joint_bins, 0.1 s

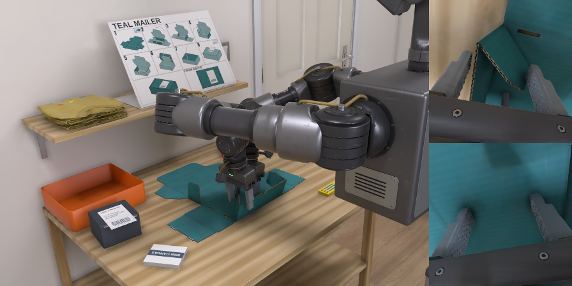R joints 86 -9 -114 56 -62 12 64, 571 36 16, -1 12 -99, -100 -8 0, 70. L joints 91 23 -109 104 -65 -2 84, 492 133 60, 1 -12 -99, 100 7 0, 67. Torso joints 731. Camera -368 898 714, 73 -57 -37, -63 -77 -6

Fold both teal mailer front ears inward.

128 128 128 128 128 128 128 163 135 127 129 123 123 133 125 172 127
